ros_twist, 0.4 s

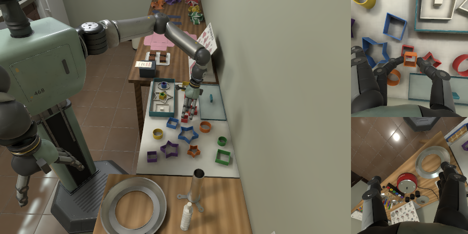R 439 -204 356, 0 0 -100, 0 100 0, 126, tips 0 -75 145, 23 74 147, 0 74 147, -23 74 147. L 393 523 96, -11 -17 -98, -58 81 -8, 24, tips 0 23 145, 23 -97 134, 0 -18 147, -23 -93 137. Base. Camera 860 -241 896, -41 58 -70, 79 61 5

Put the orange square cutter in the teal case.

right_twist: {linear: {x: 0.000, y: 0.000, z: 0.000}, angular: {x: 0.00, y: 0.00, z: 0.00}}
right_gripper: {position: 0.126}
right_thumb: {thumb_x: 0.000, thumb_y: 0.000, thumb_z: 0.000}
right_index: {index_x: 0.000, index_y: 0.000, index_z: 0.000}
right_middle: {middle_x: 0.000, middle_y: 0.000, middle_z: 0.000}
right_ring: {ring_x: 0.000, ring_y: 0.000, ring_z: 0.000}
left_twist: {linear: {x: -0.206, y: -0.041, z: 0.000}, angular: {x: 0.01, y: 0.00, z: 0.06}}
left_gripper: {position: 0.009}
left_thumb: {thumb_x: 0.000, thumb_y: 0.000, thumb_z: 0.000}
left_index: {index_x: 0.000, index_y: 0.000, index_z: 0.000}
left_middle: {middle_x: 0.000, middle_y: 0.000, middle_z: 0.000}
left_ring: {ring_x: 0.000, ring_y: 0.000, ring_z: 0.000}
cmd_vel: {linear: {x: 0.000, y: 0.000}, angular: {z: 0.000}}
